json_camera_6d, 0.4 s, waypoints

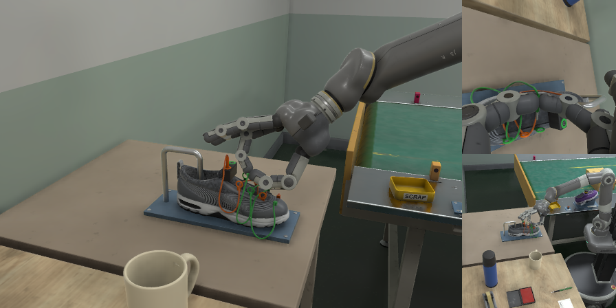R 32 37 792, -76 65 7, -64 -76 15, 0, tips 0 -12 158, 30 95 176, 0 9 160, -30 95 176. Camera 452, 1 -93 -37
{"arm": {"position": [0.032, 0.037, 0.792], "rotation": [-0.146, -0.068, -0.987, -0.636, -0.758, 0.146], "gripper": 0.000, "thumb": [0.000, -0.012, 0.158], "index": [0.030, 0.095, 0.176], "middle": [0.000, 0.009, 0.160], "ring": [-0.030, 0.095, 0.176]}}

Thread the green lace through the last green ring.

{"arm": {"position": [0.024, 0.039, 0.814], "rotation": [-0.158, -0.112, -0.981, -0.601, -0.777, 0.186], "gripper": 0.000, "thumb": [0.000, 0.006, 0.145], "index": [0.030, 0.095, 0.177], "middle": [0.000, -0.019, 0.140], "ring": [-0.030, 0.095, 0.176]}}
